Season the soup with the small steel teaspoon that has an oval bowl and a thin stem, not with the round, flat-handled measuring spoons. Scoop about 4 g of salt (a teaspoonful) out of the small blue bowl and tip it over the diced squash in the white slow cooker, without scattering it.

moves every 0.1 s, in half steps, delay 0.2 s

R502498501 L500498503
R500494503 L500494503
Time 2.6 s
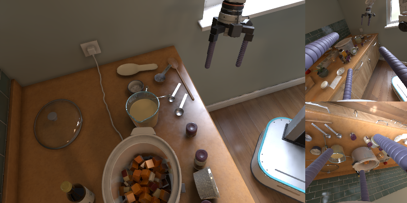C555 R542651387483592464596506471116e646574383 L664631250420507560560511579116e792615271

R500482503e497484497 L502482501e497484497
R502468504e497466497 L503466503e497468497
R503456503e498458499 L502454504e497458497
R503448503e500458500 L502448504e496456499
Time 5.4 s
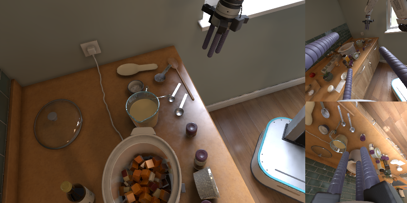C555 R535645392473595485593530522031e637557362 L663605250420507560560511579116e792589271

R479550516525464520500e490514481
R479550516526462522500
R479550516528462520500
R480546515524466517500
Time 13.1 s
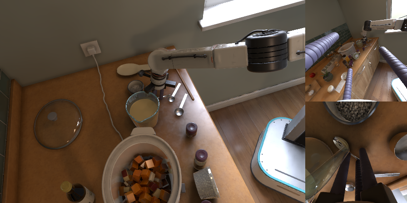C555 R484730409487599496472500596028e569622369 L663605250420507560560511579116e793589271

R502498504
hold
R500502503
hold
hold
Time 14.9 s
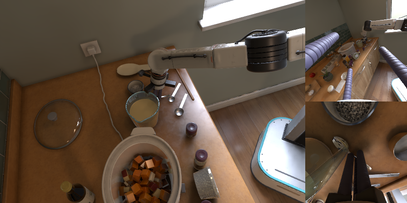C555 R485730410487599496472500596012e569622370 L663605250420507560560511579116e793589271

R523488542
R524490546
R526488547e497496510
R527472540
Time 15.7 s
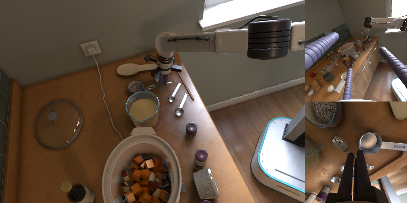C555 R493721425486599496472500596012e570614373 L663605250420507560560511579116e793589271

R512470505e508490491
R506484502
hold
hold
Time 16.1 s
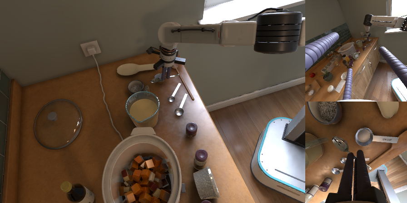C555 R496713426487599496472500596012e573608372 L663605250420507560560511579116e793589271

R503498503
hold
hold
R514498489500496500500
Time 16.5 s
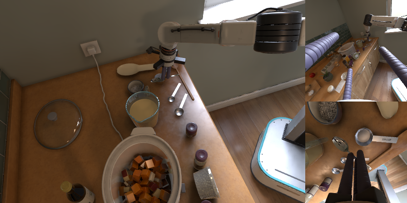C555 R496713427487599496472500596012e573607372 L663605250420507560560511579116e793589271

R529502474500492500500
R546506460498488499500e522486461
R562508447498484499500e529482452
R572508437498480499500e536480447
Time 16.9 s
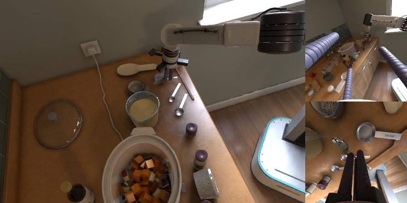C555 R500714423487599495468500595012e574606370 L663605250420507560560511579116e793589271

R577510434498478499500e542478446
R580512431497478497500e545476449
R579512432497478497500e545480451
R573514436498480499500e542484455
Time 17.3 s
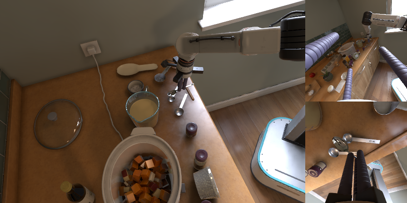C555 R518717406488599492452502588012e585599356 L663605250420507560560511579116e793589271

R568516439498482499500e540488460
R560522449497484497500e532496467
R550528458497486497500e520504475
R529534477498492499500e504512485
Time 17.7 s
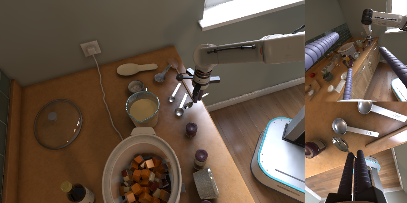C555 R531720394490599490441502581012e592596348 L663605250420507560560511579116e793589271

R511538493e491520495
R503532500e487520500
R502520501e491514498
hold
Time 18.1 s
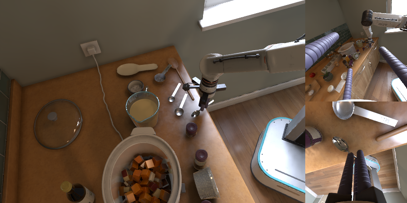C555 R537728389492599489437504578012e593599345 L663605250420507560560511579116e793589271

R502500501
hold
hold
R500498503500498500514
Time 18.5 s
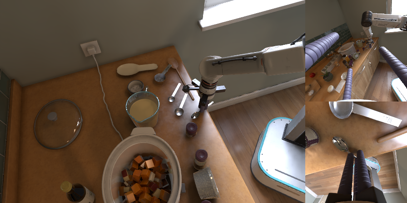C555 R537730389492599489437504578012e592600345 L663605250420507560560511579116e793589271

hold
hold
hold
R503496503
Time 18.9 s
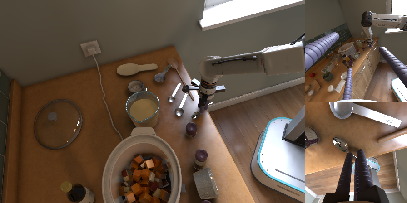C555 R536730389492599488437504577024e592600345 L663605250420507560560511579116e793589271

R503484503499502502500
R502470501497506503500
R503468503492514506500
R506472502487522510500e508466519
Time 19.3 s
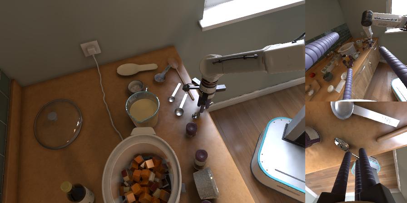C555 R537727389490599488438504579026e593597346 L663605250420507560560511579116e793589271

R509476505480532515500e504464527
R508480506475542518500
R509484508466548519500
R512486507461552520500e477460579
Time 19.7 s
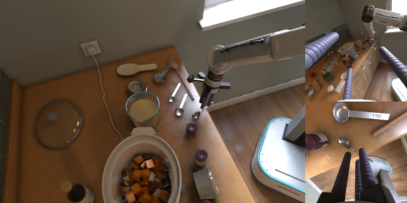C555 R538722390476595478458510590026e594588353 L663605250420507560560511579116e793589271

R514490509456552519500
R511494509453550516500
R509498508453544513500e455504603
R509500508454536512500e455518603
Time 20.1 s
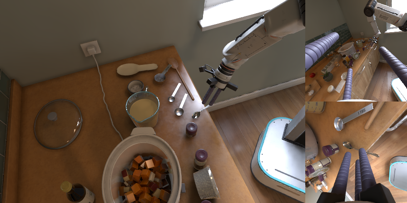C555 R540720391455582465488533594026e589582368 L664605250420507560560511579116e793589271

R509502508456532510500
R511504506457528509500
R512506507458526507500e463550596
R512508507457524506500e465560587
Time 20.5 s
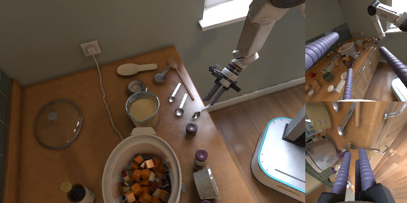C555 R542721393436561454510566574026e578586400 L663605250420507560560511579116e792589271

R511512506457520506500e469568588
R509514508459516505500e475572575
R509516508465514505500e481568567
R509518505472512503500e489560564
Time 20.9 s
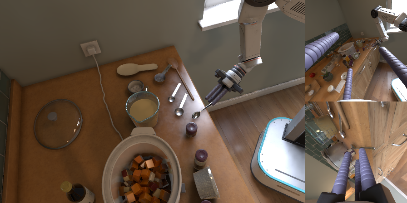C555 R544723394427545449517585550026e572597414 L663605250420507560560511579116e792589271

R505520504483506502500
R502522501492502501500
R500520497496502502500
R500516497
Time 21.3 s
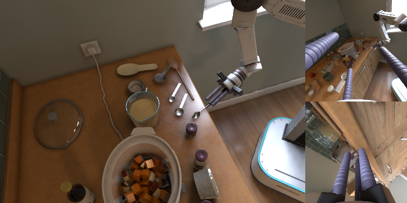C555 R545728395422534447519593532026e569612429 L663605250420507560560511579116e792589271

hold
R502500501
hold
hold
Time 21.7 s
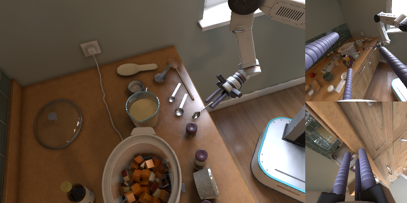C555 R545731394422533447518593532026e569615430 L663605250420507560560511579116e792589271

hold
R502498501500500500474
hold
hold
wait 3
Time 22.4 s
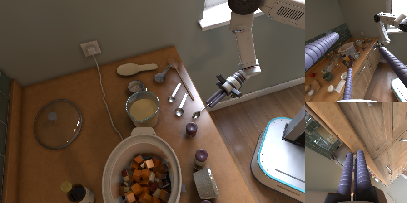C555 R544731394422534447519593532012e569615430 L663605250420507560560511579116e792589271

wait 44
R503490500
R498476499
R492462494
R486450491
R478440495503500500500e518428463
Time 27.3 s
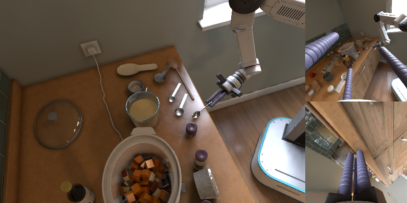C555 R544728394422534447519593532012e570610428 L663605250420507560560511579116e792589271

R468436507508498496500e528412450
R457436521514498496500e535406441
R452436530518498494500e546408444
R450436536519500492500e551414438
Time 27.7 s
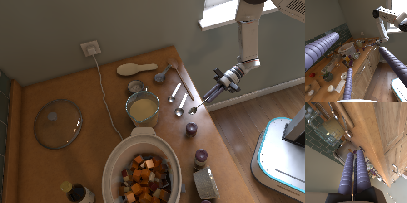C555 R537715394423538448520591536012e575592417 L663605250420507560560511579116e792589271

R446432541521500494500
R442432543524498493500
R440434544524498493500
R438438547525500492500
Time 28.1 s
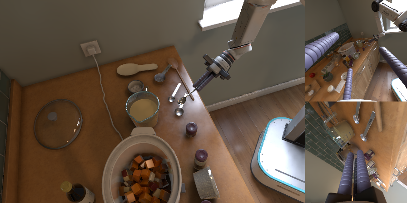C555 R527703401426548453524584548012e584578406 L663605250420507560560511579116e792589271

R434444552526500490500e521490427
R430450554528498492500e509506435
R427460554528498492500e499512460
R425470557529498490500
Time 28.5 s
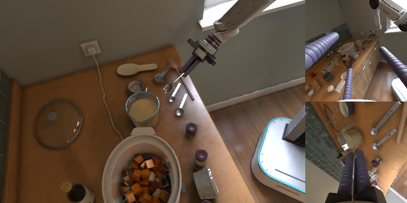C555 R510688413431562464529570565012e591572386 L663605250420507560560511579116e792589271

R424480562532498490500
R422492560532500490500
R424506554530500491500e457562470
R430520544530498491500e454572470
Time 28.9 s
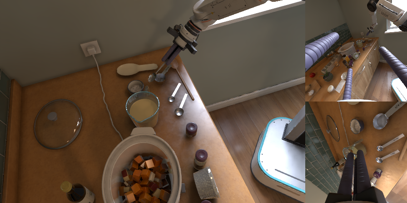C555 R493683426437575478532550580012e586579381 L663605250420507560560511579116e792589271

R443534528529498493500e460572473
R456544516526498493500e468568473
R472552503519498495500e475560474
R483550496514500496500e481552476
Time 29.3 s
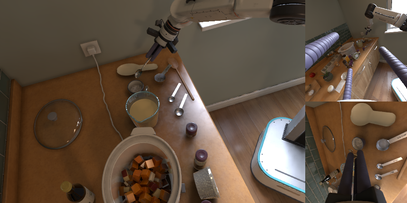C555 R479687434443582493534531589012e579591377 L663605250420507560560511579116e792589271

R491540492510500498500e488540480
R497528495507500498500e493530484
R501512498
hold
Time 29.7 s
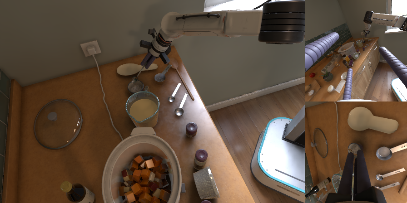C555 R473699433446584504535518592012e574603372 L663605250420507560560511579116e793589271

hold
hold
hold
hold
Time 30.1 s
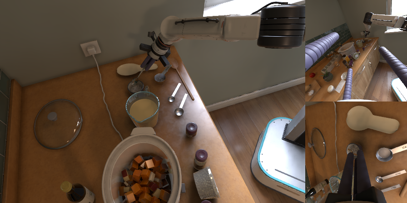C555 R473700433446584504535517592012e574603372 L663605250420507560560511579116e793589271

hold
hold
R503496500
hold
hold
R504496501
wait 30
R505514504
R508530509
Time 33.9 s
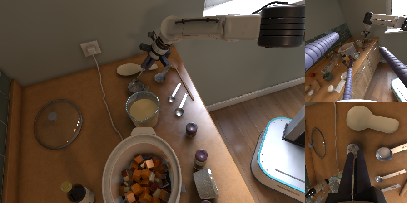C555 R473700433446584504535517592012e574603372 L663605250420507560560511579116e793589271

R510536510
R508534509
R506530505e492520501
R506522502499500504500e494514501
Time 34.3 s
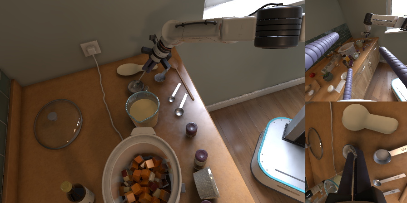C555 R474707434446584504535517592012e573605374 L663605250420507560560511579116e793589271

R508518494494498513500e498500506
R509516489490500518500
R508512484490500518500
R506508479493500515500
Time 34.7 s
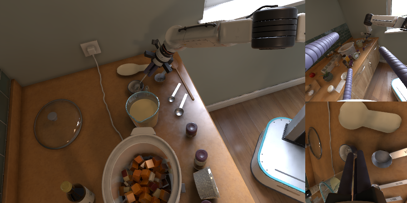C555 R475712434441581502533522592012e572607375 L663605250420507560560511579116e793589271

R503506477494500511500
R502504476494500508500
R504502483487504503500
R503500490483510496500
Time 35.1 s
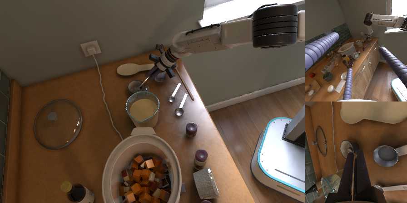C555 R476715428433574497531531590012e572606375 L663605250420507560560511579116e792589271

R504500498478514492500
R504500501472518490500
R505498504469518490500
R505498504471518492500
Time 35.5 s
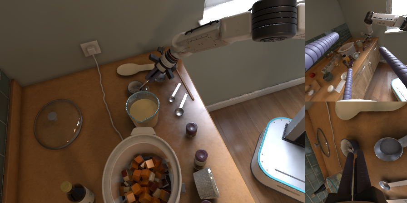C555 R476716427436576492542544580012e571602383 L663605250420507560560511579116e793589271

R506500502469518493500
R506500499467516496500
R507500501467514499500
R509500502466514503500
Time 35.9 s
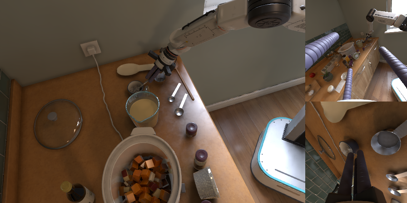C555 R477716427438576482554558561012e571599394 L663605250420507560560511579116e792589271

R509502502467512509500
R509506502469508513500
R507506504470506517500
R507504504469504522500e497526567
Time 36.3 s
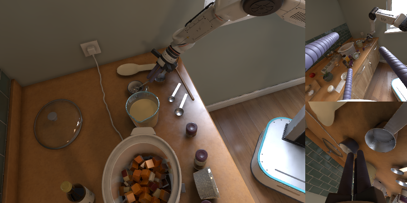C555 R478717427433569471556572542012e571598405 L663605250420507560560511579116e792589271

R506498508468504520500
R507490514468504517500
R506478518469502516500
R508472519472500516500
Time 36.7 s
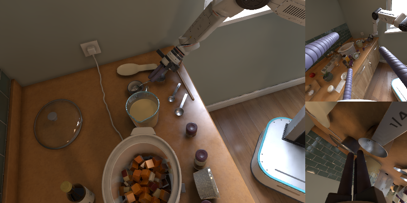C555 R479718429423548458545588518012e571604424 L663605250420507560560511579116e792589271

R506474515480500512500
R505478509487500510500e500512510
R505484504
hold
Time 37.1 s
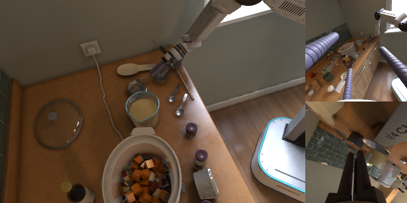C555 R480713433419533452536593503012e571608431 L663605250420507560560511579116e792589271

hold
hold
hold
hold
